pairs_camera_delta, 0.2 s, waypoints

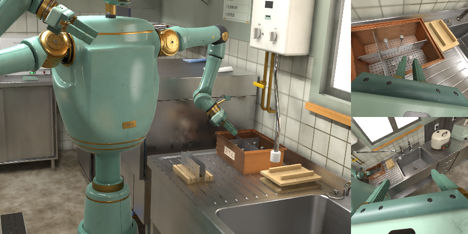R -237 -226 1309, 84 50 20, 5 31 -95, 110. L 264 68 2102, 70 72 5, -18 25 -95, 17. Base. Camera 1656, 4 -96 -26

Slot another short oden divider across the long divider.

R: position x=+0 y=+0 z=+0 | L: position x=-25 y=+9 z=-27 rotation rx=-1.1 ry=+9.1 rz=+2.7 | base forward=+0 left=+0 turn_left=+0.0
